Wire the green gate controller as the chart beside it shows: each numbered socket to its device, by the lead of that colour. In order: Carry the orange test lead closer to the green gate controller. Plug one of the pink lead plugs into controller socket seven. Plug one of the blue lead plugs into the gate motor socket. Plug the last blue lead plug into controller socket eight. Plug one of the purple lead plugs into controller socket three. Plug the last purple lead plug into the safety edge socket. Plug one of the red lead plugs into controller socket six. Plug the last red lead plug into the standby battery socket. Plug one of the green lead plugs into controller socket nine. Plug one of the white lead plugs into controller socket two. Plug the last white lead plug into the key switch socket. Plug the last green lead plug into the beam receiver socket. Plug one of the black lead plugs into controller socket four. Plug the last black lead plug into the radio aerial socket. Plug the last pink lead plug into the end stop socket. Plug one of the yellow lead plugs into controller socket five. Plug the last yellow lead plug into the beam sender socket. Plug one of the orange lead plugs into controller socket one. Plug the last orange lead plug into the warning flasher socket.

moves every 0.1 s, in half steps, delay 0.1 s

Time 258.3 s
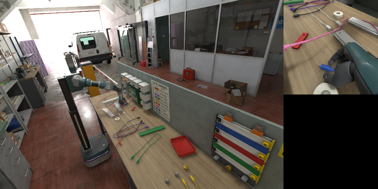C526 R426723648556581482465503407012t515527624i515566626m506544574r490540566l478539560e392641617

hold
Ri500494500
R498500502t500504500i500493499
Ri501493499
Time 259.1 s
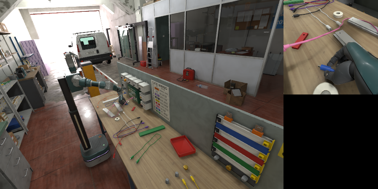C526 R426723648556581482465503406003t515533625i516559626m506544574r490540566l478539560e392641617

Rt501509497i502492497m500500497l501500497
Rt500505499i500496499m500500497r500500497
Rt500504499i500497499m500500497r500500497l501500497
Rt500505499m500500497r500500497
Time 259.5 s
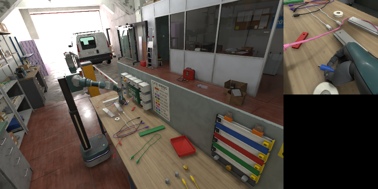C526 R426723648556581482465504406003t515533624i516558625m507544570r490540562l479539556e392641617

R496502501t501506498i501495498m500500497l500501498
Rt501508498i501494498m500500497r500501498l500501498
Rt501509498i501493498m500500497r500501498
Rt501510497i501492497m500500497r500501498l500501498
Rt501511497i501491497r500501498
Rm500501498
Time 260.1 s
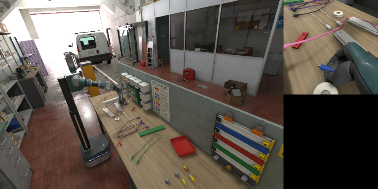C526 R426723648556581482465504406002t516534624i516558625m507544564r490541558l479541552e392641617

Rt500510497r500501498l500501499
hold
R496486501t501516494i502485494r499501499
R496462499t502521492i503480492
R495430497t502518493i503483493r500501500e513450481
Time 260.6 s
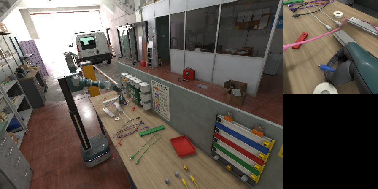C526 R426721648556581482465503406002t515534624i516558625m507545563r490542556l478542551e392641616

R493408493t501511497i502489497r500501499e514434477
R496412487502490500500t501509497i501490497e510440455
R503438473504476499500t502512496i502488496e504460440
R512466463506468499500t502515495i503485494
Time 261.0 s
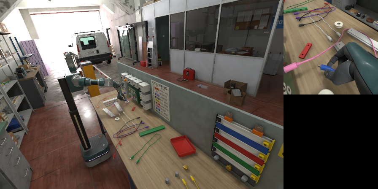C526 R425705646557581486470505405002t515534624i516559625m507545563r490543556l478542551e395630610

R514482463506464501500t501509497i501491497
R514492463506464501500i501491497
R514496465506464501500
R514496465506464499500
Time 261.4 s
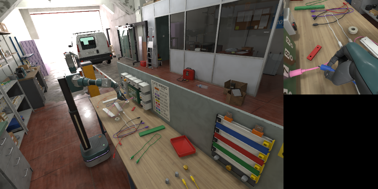C526 R429701639558582505495509401003t515534624i516558625m507545563r490543556l478542551e393624595

R514496463506462499500
R514496463508462501500
R514498463508464501500
R514496465506464501500
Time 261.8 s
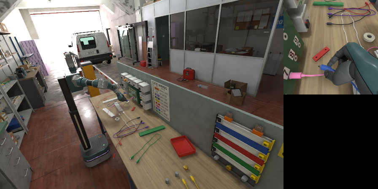C526 R432701632553581524522515403003t515534624i516558625m507545563r490543556l478542551e388620579

R516496465506464501500
R515496469506468499500
R510498474506474499500t501511497i501490497
R503498485504484499500t501509497i501491497
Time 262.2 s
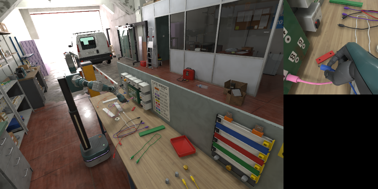C526 R435701625546580540544519412003t515534624i516558625m507545563r490543556l478542551e380619563

R499498494502492500500
R498498500500498500500
hold
hold
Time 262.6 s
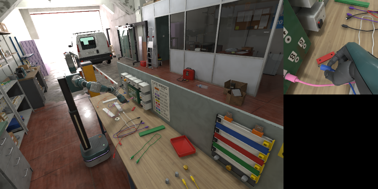C526 R436701624543579543549520415003t515534624i516558625m507545563r490543556l478542551e377619559

hold
R514498510498502502500
R532498521498506502500
R549498534497508505500e540490554
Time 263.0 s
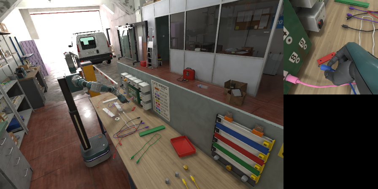C526 R438701625543580542548520414003t515534624i516558625m507545563r490543556l478542551e377619560

R556498539495510507500
R551496534t502511497i502490497
R534498522498504502500t501509497i501491497
R516498509
